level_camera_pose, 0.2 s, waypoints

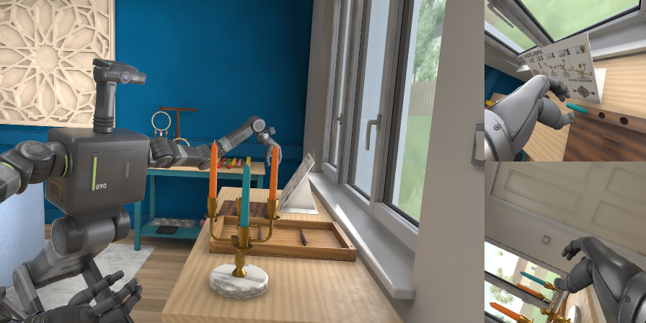R -206 329 628, 64 -41 64, 69 -5 -72, 50, tips 15 14 125, 24 79 125, 6 79 125, -10 40 66, -21 39 59. L 165 253 1760, 0 100 0, -82 0 -57, 32, tips 15 -24 124, 24 -70 125, 7 -70 125, -10 -40 66, -21 -39 60. Base. Camera 499, 1 14 99, 100 -5 0
R448582407564459564569495428050t500500500i500500500m500500500r500500500l500500500 L541563690500600500418500443032t500500500i500500500m500500500r500500500l500500500 B500500500

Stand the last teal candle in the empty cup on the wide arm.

R449582407564459564569495428050r500501500 L543567697500600500422500438031m500501500r500500499
